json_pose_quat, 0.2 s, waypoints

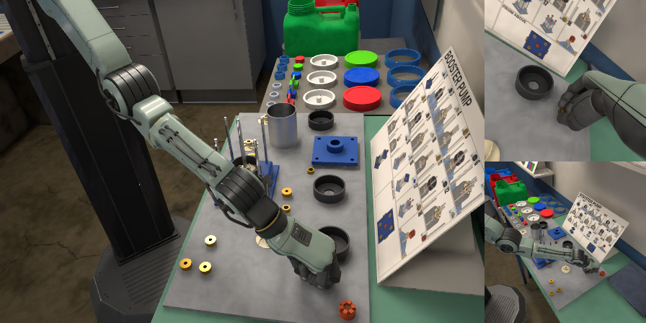R 761 245 829, 0 0 -100, 76 65 0, 11, tips 20 41 148, 30 71 150, 8 71 149, -13 49 77. Base. Camera 1186 -53 1548, -73 31 -61, 48 87 -13
{"arm": {"position": [0.761, 0.245, 0.829], "rotation": [0.001, -0.421, -0.907, 0.002], "gripper": 0.011, "thumb": [0.020, 0.041, 0.148], "index": [0.030, 0.071, 0.150], "middle": [0.008, 0.071, 0.149], "ring": [-0.013, 0.049, 0.077]}, "base": [0.000, 0.000, 0.000]}

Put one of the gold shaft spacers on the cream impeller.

{"arm": {"position": [0.746, 0.247, 0.865], "rotation": [0.000, -0.421, -0.907, 0.002], "gripper": 0.000, "thumb": [0.020, 0.046, 0.147], "index": [0.030, 0.068, 0.149], "middle": [0.008, 0.068, 0.148], "ring": [-0.013, 0.049, 0.073]}}
